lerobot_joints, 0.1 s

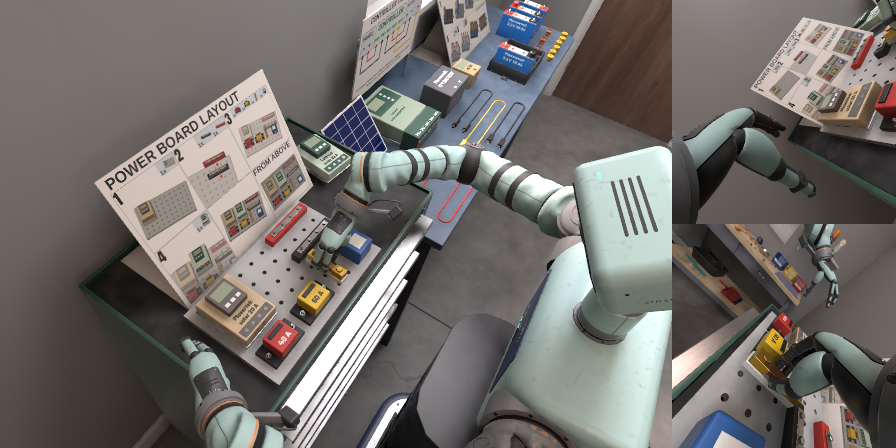R joints 66 41 -46 103 110 -74 1, 451 8 64, 1 18 -98, 7 98 18, 10, tips 13 28 104, 18 51 105, 4 52 105. L joints 25 114 -25 127 65 -17 48, 471 329 136, 42 -8 -91, -82 41 -41, 77, tips 13 6 105, 18 -84 106, 3 -84 106. Torso joints 266. Base. Camera 221 463 830, 28 -56 -78, -83 -55 10
{"right_j1.pos": 65.9, "right_j2.pos": 40.6, "right_j3.pos": -46.2, "right_j4.pos": 103.4, "right_j5.pos": 110.1, "right_j6.pos": -74.4, "right_j7.pos": 1.0, "right_grip.pos": 13, "right_thumb_x.pos": 12.7, "right_thumb_y.pos": 28.4, "right_thumb_z.pos": 104.1, "right_index_x.pos": 18.2, "right_index_y.pos": 50.8, "right_index_z.pos": 104.6, "right_middle_x.pos": 3.5, "right_middle_y.pos": 51.5, "right_middle_z.pos": 104.8, "left_j1.pos": 24.9, "left_j2.pos": 113.9, "left_j3.pos": -25.3, "left_j4.pos": 127.0, "left_j5.pos": 65.1, "left_j6.pos": -17.4, "left_j7.pos": 47.8, "left_grip.pos": 96, "left_thumb_x.pos": 12.7, "left_thumb_y.pos": 5.7, "left_thumb_z.pos": 104.7, "left_index_x.pos": 17.6, "left_index_y.pos": -84.4, "left_index_z.pos": 105.8, "left_middle_x.pos": 3.1, "left_middle_y.pos": -84.4, "left_middle_z.pos": 105.5, "t1.pos": 266.4, "forward.pos": 0.0, "left.pos": 0.0, "turn_left.pos": 0.0}

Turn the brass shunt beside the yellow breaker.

{"right_j1.pos": 65.8, "right_j2.pos": 40.0, "right_j3.pos": -46.0, "right_j4.pos": 102.0, "right_j5.pos": 112.7, "right_j6.pos": -75.7, "right_j7.pos": -2.7, "right_grip.pos": 0, "right_thumb_x.pos": 13.5, "right_thumb_y.pos": 37.2, "right_thumb_z.pos": 101.5, "right_index_x.pos": 17.8, "right_index_y.pos": 45.2, "right_index_z.pos": 102.7, "right_middle_x.pos": 3.5, "right_middle_y.pos": 47.5, "right_middle_z.pos": 103.7, "left_j1.pos": 24.9, "left_j2.pos": 113.9, "left_j3.pos": -25.3, "left_j4.pos": 127.0, "left_j5.pos": 65.1, "left_j6.pos": -17.4, "left_j7.pos": 47.8, "left_grip.pos": 96, "left_thumb_x.pos": 12.7, "left_thumb_y.pos": 5.8, "left_thumb_z.pos": 104.9, "left_index_x.pos": 17.6, "left_index_y.pos": -84.3, "left_index_z.pos": 105.8, "left_middle_x.pos": 3.1, "left_middle_y.pos": -84.6, "left_middle_z.pos": 105.5, "t1.pos": 266.5, "forward.pos": 0.0, "left.pos": 0.1, "turn_left.pos": 0.0}
